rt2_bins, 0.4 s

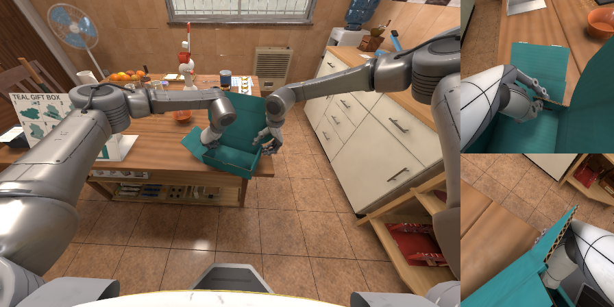R 632 -112 83, 5 57 -82, 0 -82 -57, 43, tips 14 22 134, 25 80 135, 6 81 136, -11 81 131. L 674 95 58, 41 -25 -88, 20 -91 36, 0, tips 20 -56 129, 36 -65 137, 7 -47 69, -10 -33 96. Base. Head 2 47. Camera 136 3 571, 67 3 -74, 4 -100 0

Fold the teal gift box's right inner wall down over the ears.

0 128 128 128 128 128 128 151 128 128 128 128 128 128 128 128 128 128 128 128 124 131 157 128 128 128 231 125 146 131 114 123 127 128 128 135 128 122 112 128 128 128 128 128
